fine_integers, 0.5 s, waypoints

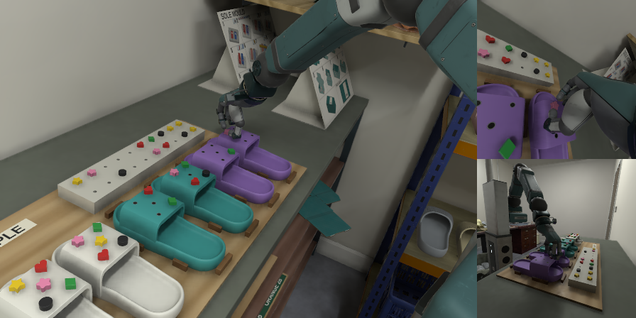R -150 -680 76, -3 0 -100, -27 -96 1, 14, tips 18 26 106, 17 67 108, 6 44 73. Base. Camera 496 -75 518, -66 -57 -50, -71 68 16
-15029,-68047,7574,31111,-4267,-552,1405,1762,2626,10612,1719,6712,10800,642,4351,7307,0,0,0

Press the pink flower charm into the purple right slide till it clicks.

-14531,-65968,8608,31806,-4334,-413,1409,1711,2603,10607,1693,6718,10803,642,4373,7333,-6,0,5
